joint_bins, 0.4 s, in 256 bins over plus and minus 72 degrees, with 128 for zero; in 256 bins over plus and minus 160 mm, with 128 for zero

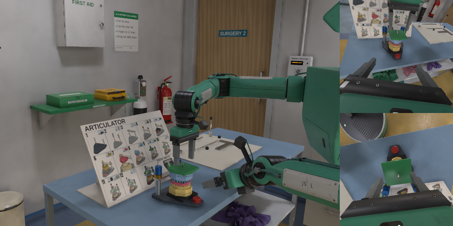R joints 89 14 -92 87 -90 87 107, 592 21 156, -1 0 -100, 56 83 0, 75. L joints 48 78 -70 136 60 -21 8, 466 194 156, 50 -71 -50, -82 -57 -1, 110. Torso joints 691. Base. Camera 537 1056 540, 10 -97 -21, -99 -11 3

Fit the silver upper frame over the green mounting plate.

130 148 128 148 129 129 109 104 128 128 128 128 128 129 128 255 130 128 128 128
